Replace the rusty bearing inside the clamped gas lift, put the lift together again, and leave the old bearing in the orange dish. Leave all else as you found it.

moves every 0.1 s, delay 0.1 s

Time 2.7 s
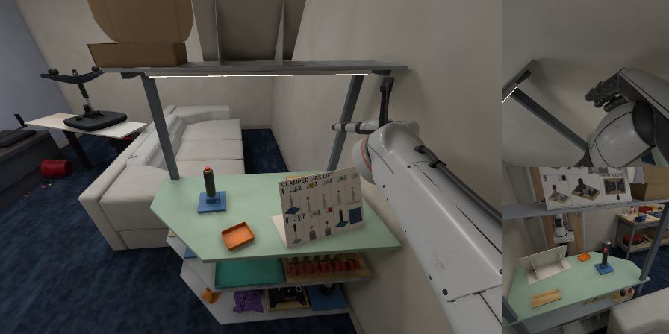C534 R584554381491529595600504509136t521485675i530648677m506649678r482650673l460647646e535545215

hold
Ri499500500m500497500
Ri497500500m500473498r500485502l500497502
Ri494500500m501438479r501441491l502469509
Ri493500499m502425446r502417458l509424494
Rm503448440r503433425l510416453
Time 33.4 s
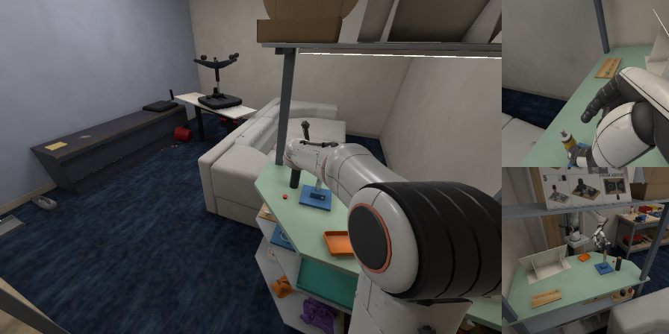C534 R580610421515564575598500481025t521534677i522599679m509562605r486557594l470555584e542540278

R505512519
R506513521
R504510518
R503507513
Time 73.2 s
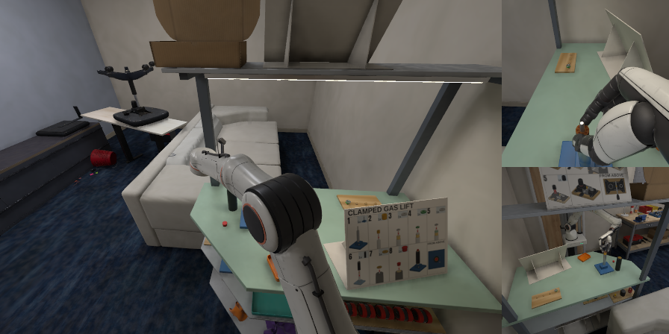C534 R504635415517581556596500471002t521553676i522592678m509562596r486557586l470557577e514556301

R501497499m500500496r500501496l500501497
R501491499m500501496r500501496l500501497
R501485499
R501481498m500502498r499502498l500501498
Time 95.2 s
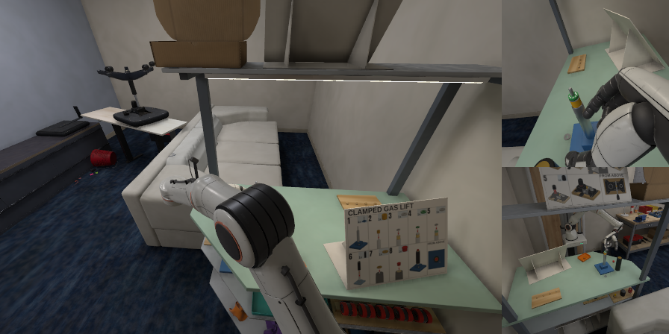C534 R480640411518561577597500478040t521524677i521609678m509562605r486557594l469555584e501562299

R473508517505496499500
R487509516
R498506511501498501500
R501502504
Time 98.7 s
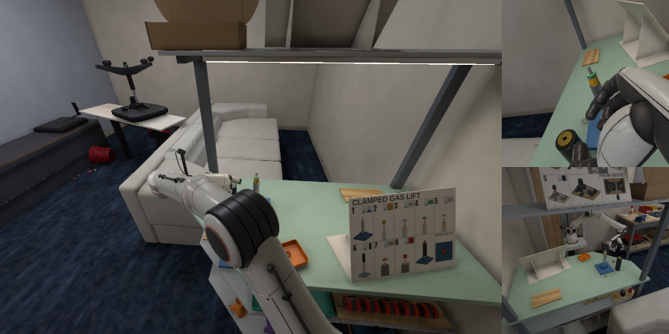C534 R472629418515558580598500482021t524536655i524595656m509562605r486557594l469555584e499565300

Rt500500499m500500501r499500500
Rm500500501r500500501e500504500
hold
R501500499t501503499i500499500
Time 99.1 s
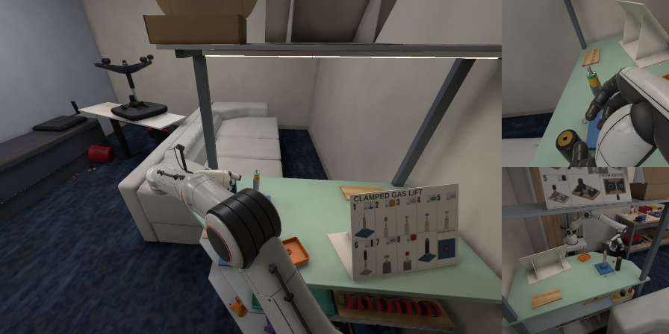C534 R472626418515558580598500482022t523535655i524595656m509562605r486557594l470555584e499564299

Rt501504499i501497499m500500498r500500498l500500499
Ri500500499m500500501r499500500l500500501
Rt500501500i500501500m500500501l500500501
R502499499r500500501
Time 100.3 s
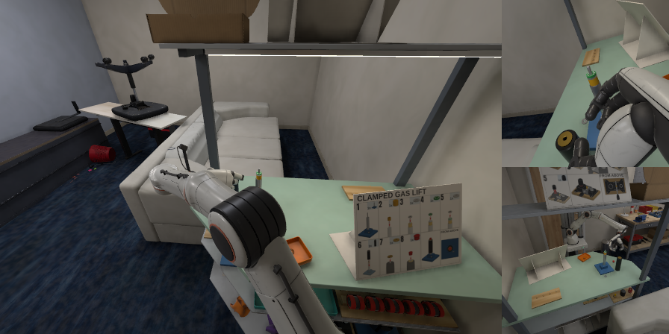C534 R475626418515557580598500482018t524539654i524594656m509562606r486557594l470555585e501562299

R511499498 B500510500
R511499498 B500511500
R513499497 B500511500
R515498497 B500512500
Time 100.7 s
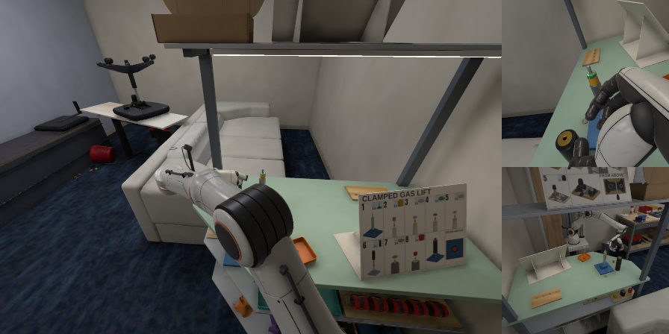C534 R480626418515557581598500482018t524539654i524594656m509562606r486557594l470555585e504559297

R514499498 B500513500
R514499498 B501514500
R515499497 B501515500
R517499497 B500515500
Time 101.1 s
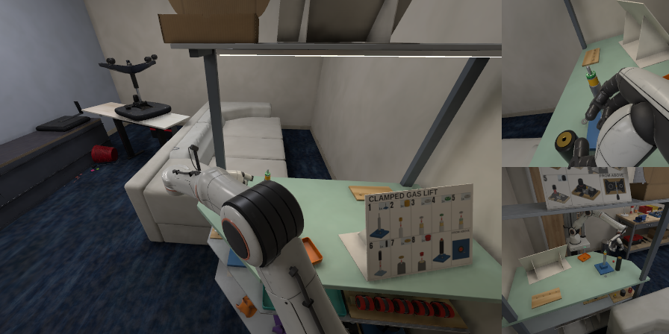C534 R486626417515557581598500482018t524539654i524594656m509562606r486557594l470555585e507557296

R518499497 B500516500
R517498497 B500516501
R517499498 B500516501
R518498497 B500516500
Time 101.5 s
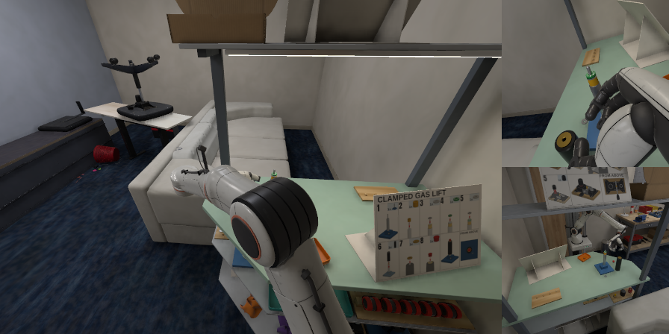C534 R493626417515557581598500482018t524539654i524594656m509562606r486557594l470555585e511553294

R519499497 B500517500
R518499497 B500517500
R517499497 B501517500
R518499497 B501517500
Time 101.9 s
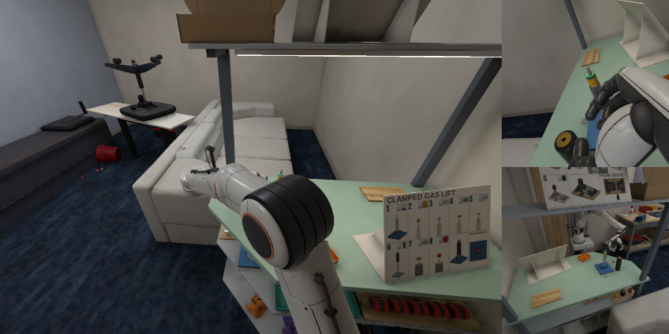C534 R501626416515557581598500482018t524539654i524594656m509562606r486557594l470555585e515550292

R518499498 B500517500
R519498497 B500517500
R517498497 B500517500
R517499498 B500516500
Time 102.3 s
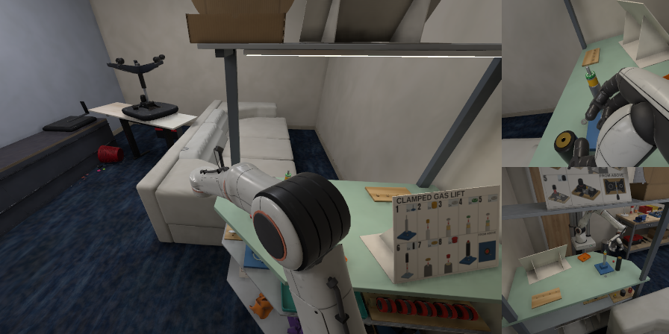C534 R509626416515557581598500482018t524539654i524594656m509562606r486557594l470555585e518548290

R516500497 B500516500
R517499497 B500515500
R515499497 B500514500
R516498497 B500514500
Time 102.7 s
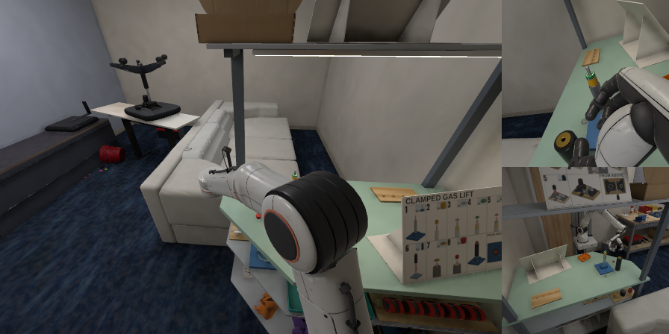C534 R515626415515557581598500482018t524539654i524594656m509562606r486557594l470555585e522546289

R514499498 B501514500
R514499498 B501513500
R513500498 B500512500
R513498497 B500511500
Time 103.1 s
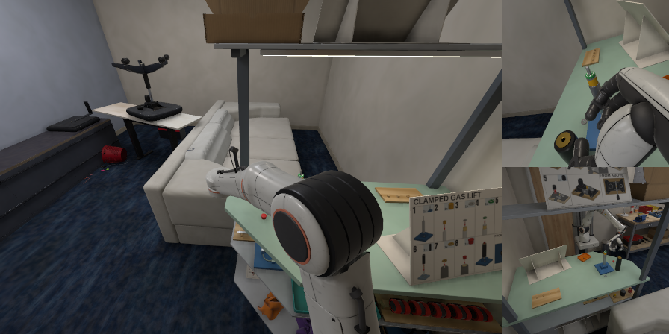C534 R521626415515557580598500482018t524539654i524594656m509562606r486557594l470555585e524545287

R511498497 B500510500
R510499498 B500509500
R509500499 B500509500
R508499499 B500508500
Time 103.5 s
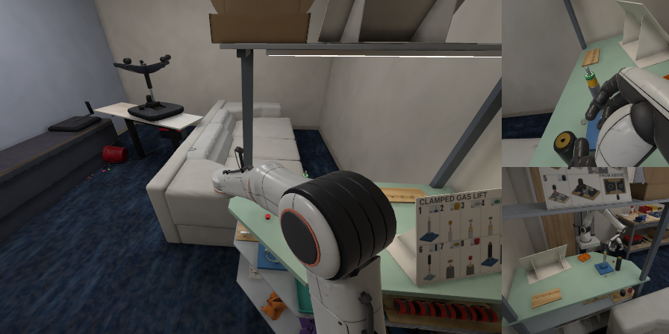C534 R525626414515557580598500482018t524539654i524594656m509562606r486557594l470555585e526544286

R507499498 B500506500
R507499498 B500505500
R506499498 B500504500
hold
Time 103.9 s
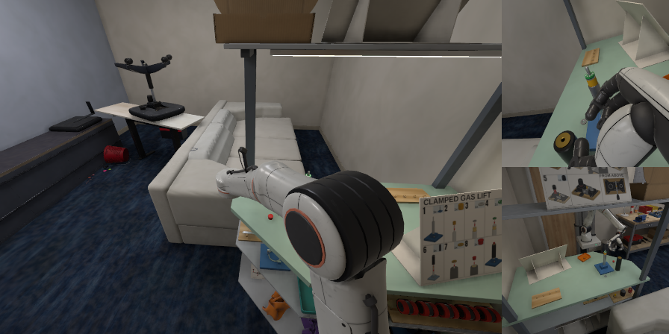C534 R528626414515557580598500482018t524539654i524594656m509562606r486557594l470555585e527544285

R502499499 B500501500
hold
hold
R501499499
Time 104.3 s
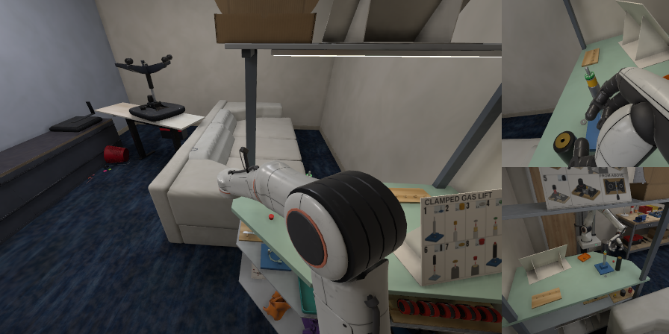C534 R529626414515557580598500482018t524539654i524594656m509562606r486557594l470555585e528544285

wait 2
R502496501497500500500
R504491503493499501500
R506487505489498502500
R507484507486498502500
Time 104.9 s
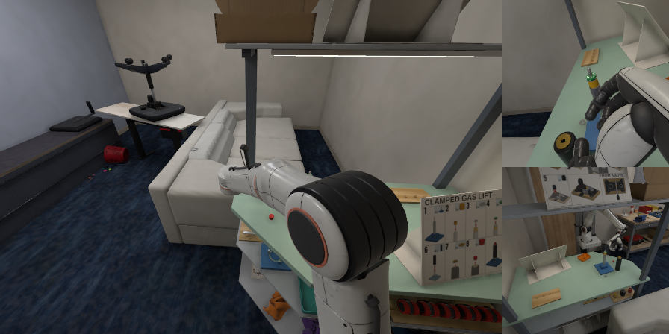C534 R529625415515561577598499482018t524539654i524594656m509562606r486557594l470555585e528544285

R507482509483498502500
R508482511482497503500
R508483513482497503500
R509483515482497502500
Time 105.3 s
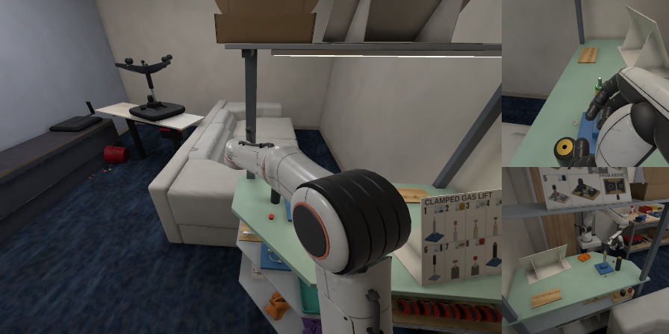C534 R532619418510579560599498486018t524538654i524594656m509562606r486557594l470555585e530544288

R509485517482497502500
R509486519483497502500
R509489521486498501500
R507493521490498501500
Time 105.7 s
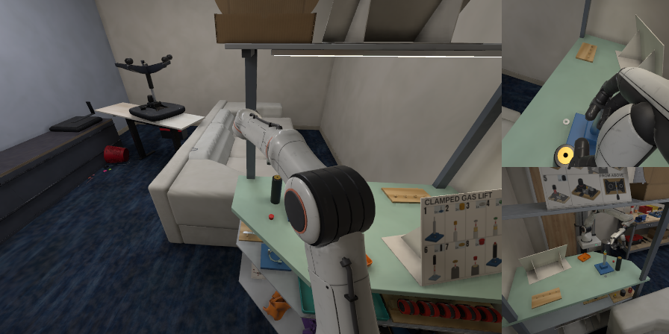C534 R535613424506593536599498490018t524539654i524594656m509562606r486557594l470555585e529552301

R507495521491498501500
R509499519492498501500
R512508516493499501500
R514513514494499500500
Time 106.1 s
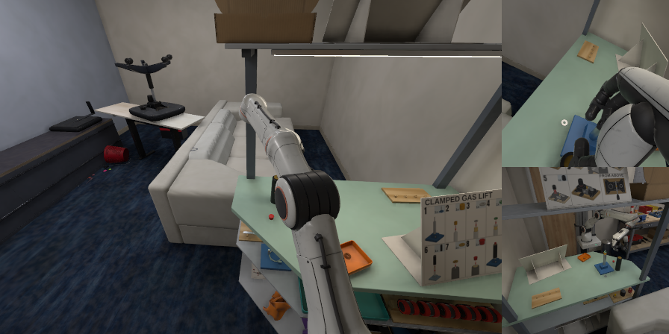C534 R538612432503598521600498492018t524538654i524594656m509562606r486557594l470555585e528565317

R515515514495499500500
R516517512495499501500
R523528509493499501500
R529539507491498501500
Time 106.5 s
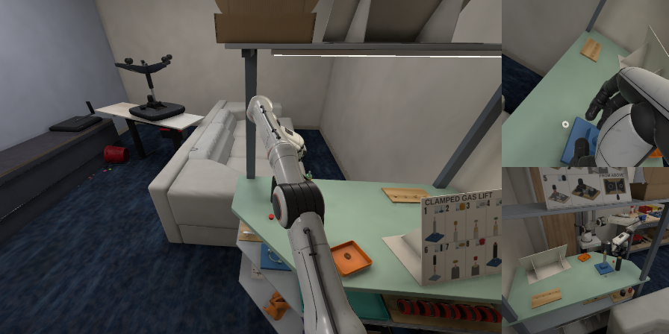C534 R545620438502599510600499494018t524538654i524594656m509562606r486557594l470555585e530586332

R531544504492498501500
R531544500493499501500
R531542497493499500500
R530543497493499500500
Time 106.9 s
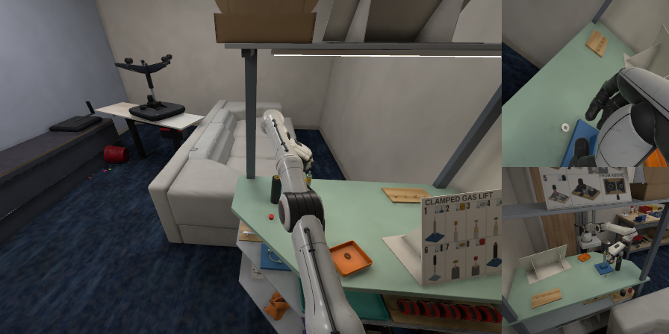C534 R556637439500600498600500496018t524538654i524594656m509562606r486557594l470555585e535594336

R526539497494500501500
R524534496496500501500
R517525497497499500500
R512515497498500500500
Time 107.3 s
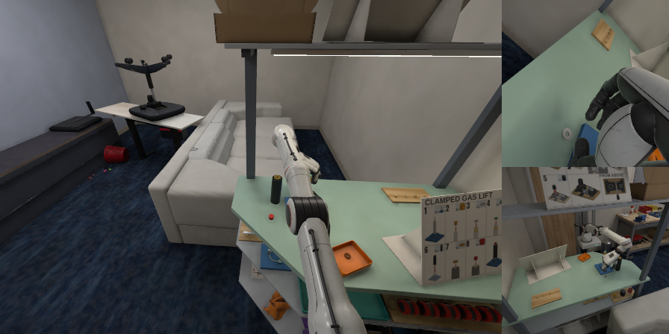C534 R569657437499599487600500497018t524538654i524594656m509562606r486557594l470555585e541600338

R505507498
hold
R500498499
hold
